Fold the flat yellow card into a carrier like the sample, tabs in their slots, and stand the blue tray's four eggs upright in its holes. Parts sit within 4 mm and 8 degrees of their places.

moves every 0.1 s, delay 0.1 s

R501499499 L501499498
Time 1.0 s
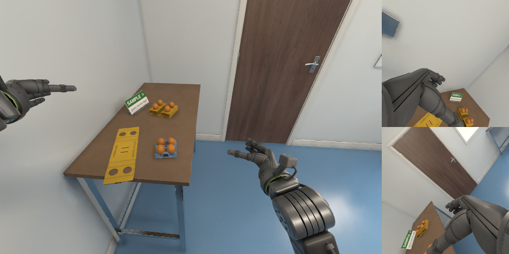C536 R535574335431510571571521567081t513490603i518589604m503590605r489590602l476588586e576624249 L421533342539524589592496461081t513510603i518411604m503411605r489410602l476412586e374539244

B501499501
B502496504
B504491509
B506487514
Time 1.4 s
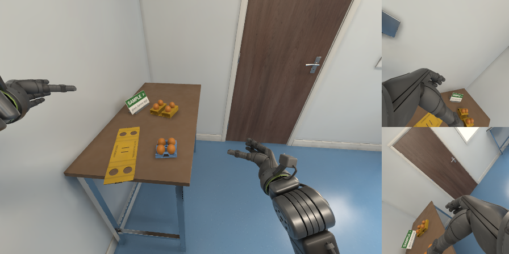C535 R535573335431510571572521567081t513490603i518589604m503590605r489590602l476588586e576624249 L421533342539524589592495461081t513510603i518411604m503411605r489410602l476412586e374539244

B509482519
B511478523
B513474528
R501500499 B515470532
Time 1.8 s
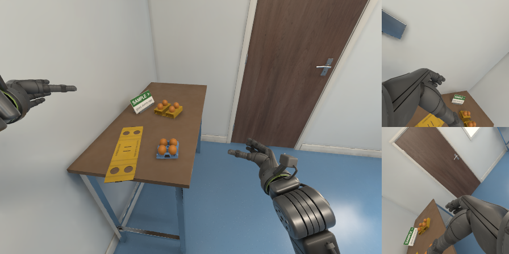C535 R535573335431510571572521567081t513490603i518589604m503590605r489590602l476588586e575624248 L421533342539524589592495461081t513510603i518411604m503411605r489410602l476412586e373540245

B518466537
B520462541
B522459544
B523456548
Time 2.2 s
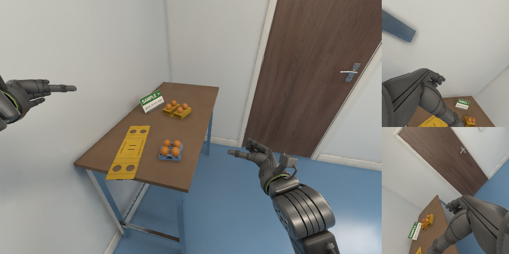C535 R535573335431510571571521567081t513490603i518589604m503590605r489590602l476588586e574624248 L421533342539524589592495461081t513510603i518411604m503411605r489410602l476412586e372540246

B525453552
B527449555
B529446558
B531444561
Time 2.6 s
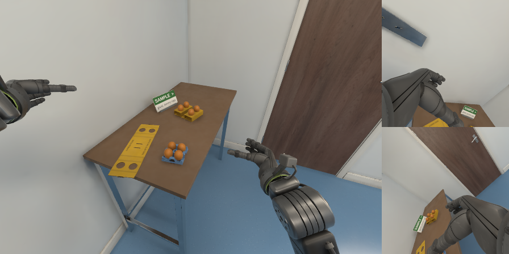C535 R535573335431510571572521567081t513490603i518589604m503590605r489590602l476588586e574624247 L421533342539524589592495461081t513510603i518411604m503411605r489410602l476412586e372540246

B532442564
B533439566
B534437568
B535436570
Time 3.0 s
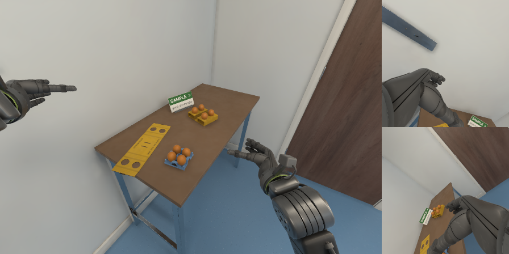C535 R535573335431510571571521567081t513490603i518589604m503590605r489590602l476588586e573624247 L421533342539524589592495461081t513510603i518411604m503411605r489410602l476412586e371539246

B536435571
B537434572
B538433573
B538432575
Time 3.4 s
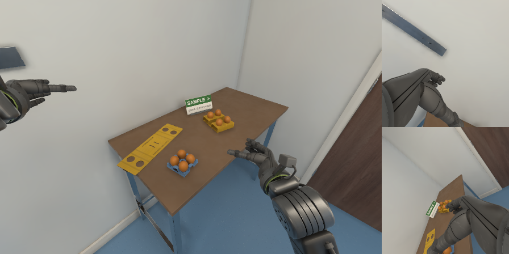C535 R535573335431510571571521567081t513490603i518589604m503590605r489590602l476588586e573624247 L421533342539524589592496461081t513510603i518411604m503411605r489410602l476412586e371539246

B538432575
B538432575
B538432574
L500500500 B538432574
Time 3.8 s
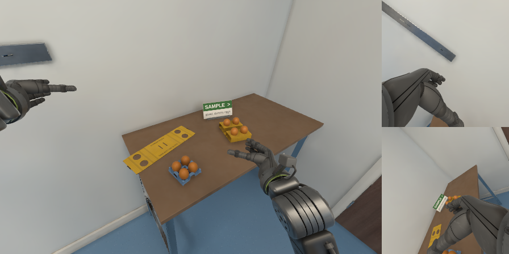C535 R535573335431510571571521567081t513490603i518589604m503590605r489590602l476588586e572624247 L421532342539524589592496461081t513510603i518411604m503411605r489410602l476412586e370539247

B538433573
B537435572
B535436570
B534437568
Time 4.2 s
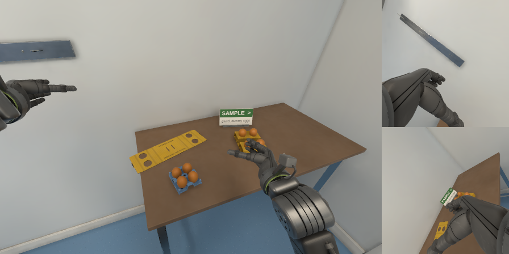C535 R535574335431510571571521567081t513490603i518589604m503590605r489590602l476588586e572624246 L421533342539524589592496461081t513510603i518411604m503411605r489410602l476412586e370540246

B533439566
B533441564
B531444562
B529446559
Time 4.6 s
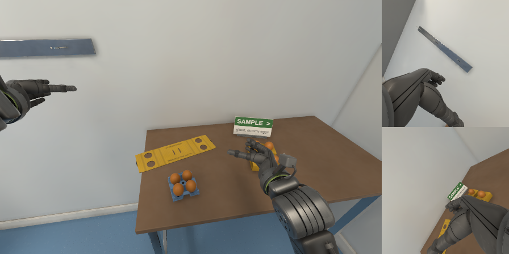C535 R535573335431510571571521567081t513490603i518589604m503590605r489590602l476588586e573624247 L421533342539524589592496461081t513510603i518411604m503411605r489410602l476412586e371540246

B527449555
B526451552
B524455549
B522458546
